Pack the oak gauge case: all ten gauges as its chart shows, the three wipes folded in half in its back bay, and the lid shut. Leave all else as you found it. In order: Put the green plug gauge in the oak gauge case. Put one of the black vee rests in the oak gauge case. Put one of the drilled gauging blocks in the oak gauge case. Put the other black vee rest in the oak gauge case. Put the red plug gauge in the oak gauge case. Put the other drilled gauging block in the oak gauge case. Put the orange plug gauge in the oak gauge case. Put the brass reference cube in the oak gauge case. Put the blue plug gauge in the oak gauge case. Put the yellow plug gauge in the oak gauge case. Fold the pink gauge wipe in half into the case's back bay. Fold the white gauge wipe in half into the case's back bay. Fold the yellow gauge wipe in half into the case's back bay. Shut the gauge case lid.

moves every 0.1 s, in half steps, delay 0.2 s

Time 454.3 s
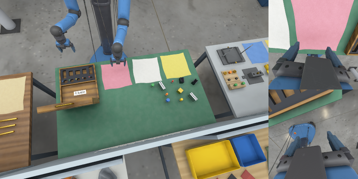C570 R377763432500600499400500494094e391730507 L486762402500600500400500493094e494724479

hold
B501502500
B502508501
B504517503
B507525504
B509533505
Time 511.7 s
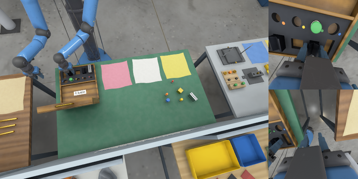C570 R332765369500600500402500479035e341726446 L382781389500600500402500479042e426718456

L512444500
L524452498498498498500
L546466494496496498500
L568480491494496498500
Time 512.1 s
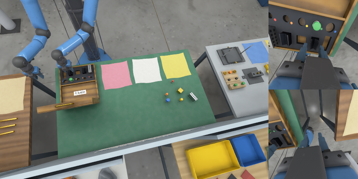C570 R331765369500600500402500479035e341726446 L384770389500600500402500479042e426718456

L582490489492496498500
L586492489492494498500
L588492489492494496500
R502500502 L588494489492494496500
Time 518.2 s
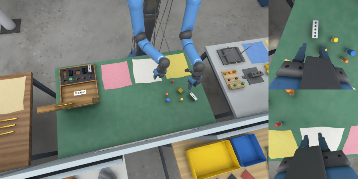C570 R569765377500600500405500468035e527723443 L643764355516594470412500452048e621720451

B501506500
hold
hold
hold
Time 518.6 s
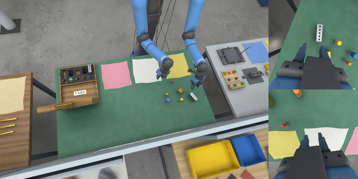C570 R574765377500600500405500468035e533723443 L647764355516594470412500452048e627720451

hold
hold
L504506492500498500500
L504512482500496500500
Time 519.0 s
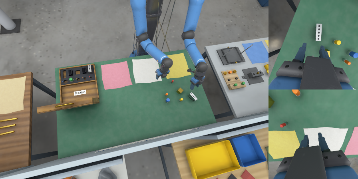C570 R573765377500600500405500468035e533723443 L647764355517594470412500452048e627720451

L506520466500492500500
L508526450500488500500
L510530444500486500500
L510530448498488500500
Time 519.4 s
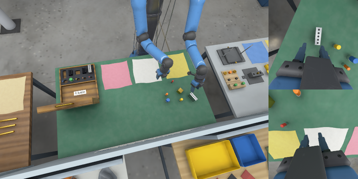C570 R574765377500600500405500468035e533723443 L648768350518594471415500448048e627717447

L508524462498492500500
L506514476500494500500
L504504490
L500500498
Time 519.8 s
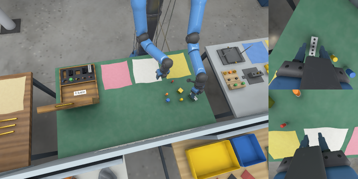C570 R574765376500600500405500468035e533723443 L650774340520594473419500441048e629709435

hold
hold
hold
L500502500
L500508500
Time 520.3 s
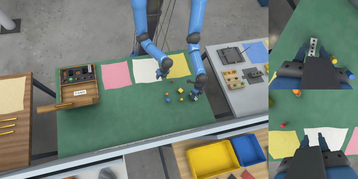C570 R573765377500600500405500468035e533723443 L650774339521594473420500441048e629707433

L502518500
L502524500498500502500
L502526500
L500526500
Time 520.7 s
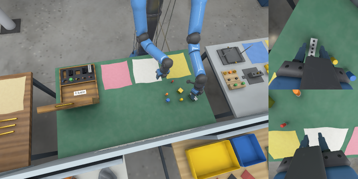C570 R574765377500600500405500468035e533723443 L651777339520594473419500441048e629707432

L500520500
L500512500
hold
L500500500
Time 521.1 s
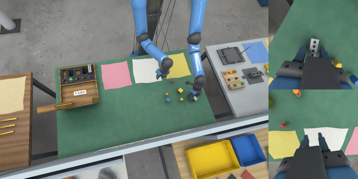C570 R574765377500600500405500468035e533723443 L651782338520594472419499441048e629705431

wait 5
L498500500
hold
hold
hold
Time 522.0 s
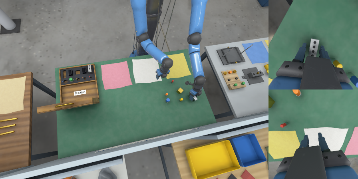C570 R574765377500600500405500468035e533723443 L651783338520594472420499441048e629705431

L500500500500500500460
L500500500500500500460
L500498500500500500460
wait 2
L500500500500500500465
hold
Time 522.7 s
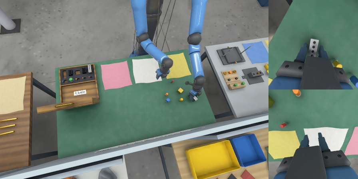C570 R574765377500600500405500468035e533723443 L651783338520594472419499441035e629705431

hold
hold
hold
hold
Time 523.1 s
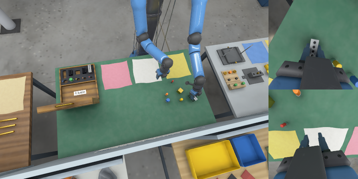C570 R574765377500600500405500468035e533723443 L651782338520594472419500441025e629705430

hold
L500492502
L500476502
L500448500
L502428504
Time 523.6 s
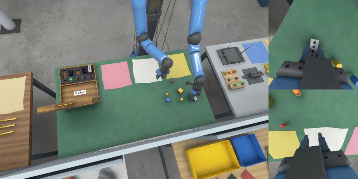C570 R574765376500600500405500468035e533723443 L651782339520594473419499441025e629705431

L508430522500506498500
L516444540500510498500
L524468558500514500500
R502500502 L530486570500516500500
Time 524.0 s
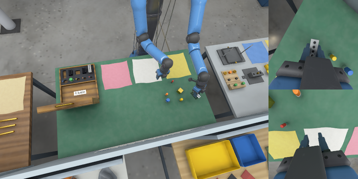C570 R574765376500600500405500468035e533723443 L652769341519594472418500443025e629709436

R512500500 L533494576500518500500
R524500500 L533494578500520500500
R542500500 L533494580500520500500
R562500498 L533496580500518498500
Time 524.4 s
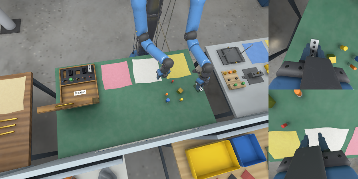C570 R575765376500600500405500468035e534723443 L658766357515594469411499454025e631719450

R572500499 L533496580500518498500
R576502499 L533496580500518500500
R576502499 L531496576500518500500
R572502499 L530496570500518500500
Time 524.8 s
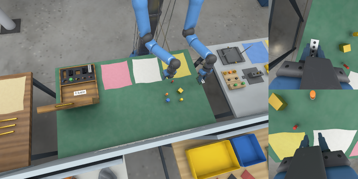C570 R589766376500600500405500468035e540720439 L666765374511594467405500467025e631725465

R564508498 L522496554500512500500
R552518498 L512496534500508500500
R534530500 L504496514
R516536500 L500496504
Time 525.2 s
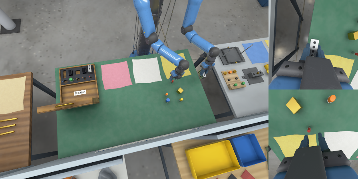C570 R604767376499600500405499468035e550714435 L671765388507594466402499478025e631728476

R506530500
R500520500
R498510502
hold
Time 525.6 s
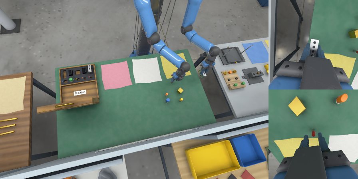C570 R608774375500600500405500468035e553712433 L672765389507594466402499479025e630728477

hold
hold
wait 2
R498500500
hold
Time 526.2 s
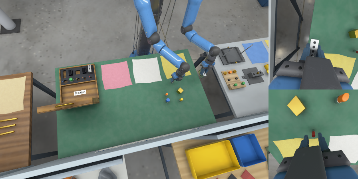C570 R608775375500600500405500468035e553712433 L672765389507594466402499479025e630728477

R498498500
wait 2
R498504502
R498510502
R500518502
R500522502
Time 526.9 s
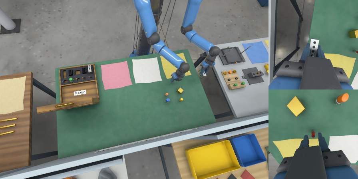C570 R608776375500600500405500468035e553712433 L672765389507594466402499479025e630728477

R500526502500498500500
R498526502
R498520502
R498512500
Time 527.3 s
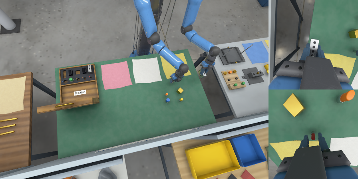C570 R608781375500600500405500467035e553712433 L672765389507594466402499479025e630728477

hold
hold
R500498502
hold
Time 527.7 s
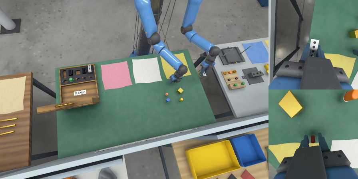C570 R608784375500600500406500467035e553712433 L672765389507594466402499479025e630728477

hold
hold
R500500500500500500465
hold
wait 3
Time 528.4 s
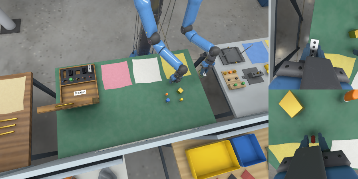C570 R608784375500600500406500467035e553711432 L672765389507594466402499479025e630728477

hold
hold
hold
hold
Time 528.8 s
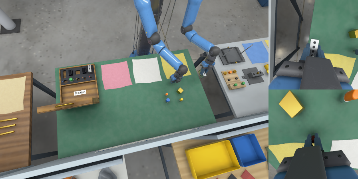C570 R608784375500600500406500467012e553711432 L672765389507594466402499479025e630728477

hold
R498488502
R498474502
R498454502
R496440502
R488440510500504500500
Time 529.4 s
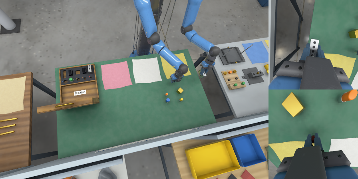C570 R608780375500600500406500467012e553712433 L672765389507594466402499479025e630728477

R478446518502508500500
R464458526502512500500
R456470532500514500500
R462482528500512500500
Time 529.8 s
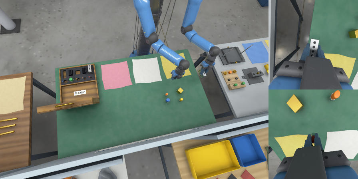C570 R604768378500600500404500471012e550715435 L672765389506594466402499479025e630728477

R474490518500508500500
R488496510
R498498504500502502500
hold
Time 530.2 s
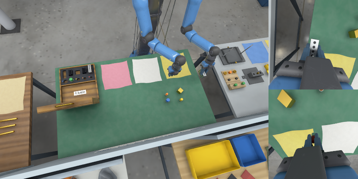C570 R597764383501600500402501478012e544719441 L672765389507594466402499479025e630728477

hold
B500499500
R498498500 B499497500
B499493500
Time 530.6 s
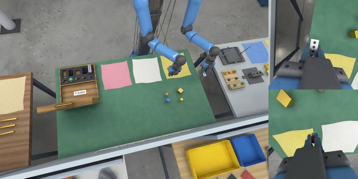C570 R597764383500600500402500479012e544719441 L672765389506594466402499479025e630728477

B498488500
L496494500500500498500 B497483500
B496479500
R494498502500500498500 B495474500
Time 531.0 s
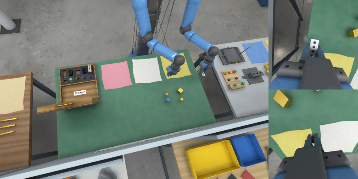C570 R594764383499600500402499479012e541719441 L668765389506594466402499479025e627728477

B494470501
B493466501
B493462500
B492458500
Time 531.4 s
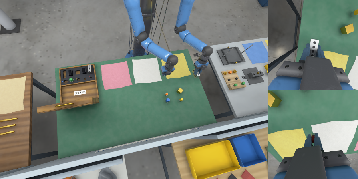C570 R581764383500600500402500479012e530720441 L656765389507594467402500479025e616728477

B491455501
B491452501
B490449500
B490446500
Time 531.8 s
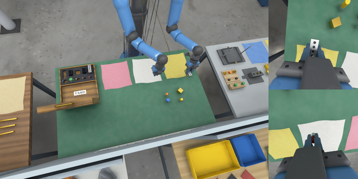C570 R562764383500600500402500479012e511720441 L637765389507594467402500479025e598728477

B489444501
L498494502 B489443501
B489441501
B489440500
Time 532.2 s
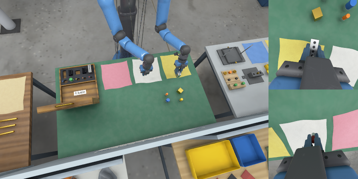C570 R538764383500600500402500479012e487720441 L612765389507594467402500479025e573728477

B488440500
B488440501
B489439501
B489439501
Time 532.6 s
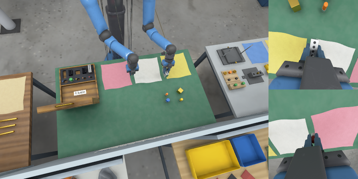C570 R514764383500600500402500479012e460720441 L589765389507594467402500479025e547728477

B488441501
B489443501
B489444500
B490446500
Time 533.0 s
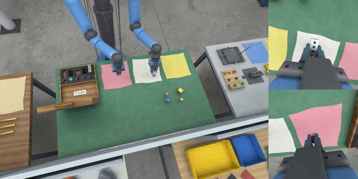C570 R484764382500600500402500478012e433720440 L558765389508594467402500478025e519728477

B490448501
B491451501
B491454500
B492457500
